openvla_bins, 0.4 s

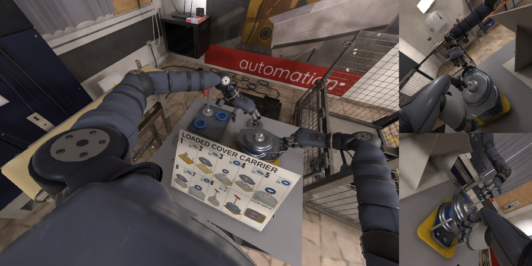R 418 56 630, -12 28 95, -91 -41 1, 0, tips 17 44 123, 25 59 126, 9 57 124, -10 43 56, -22 42 50. L 212 -54 643, 16 62 76, -92 -20 35, 77, tips 15 -1 124, 24 -93 125, 7 -93 125, -10 -40 66, -21 -39 60. Base. Head 38 54. Camera 1356, 0 -59 -81

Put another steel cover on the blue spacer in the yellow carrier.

128 147 154 129 137 139 0 128 128 128 128 128 128 128 128 128 128 128 128 128 128 128 104 115 136 116 93 89 218 128 130 128 128 127 128 128 126 128 128 128 128 128 128 128 128 128 128 128 128
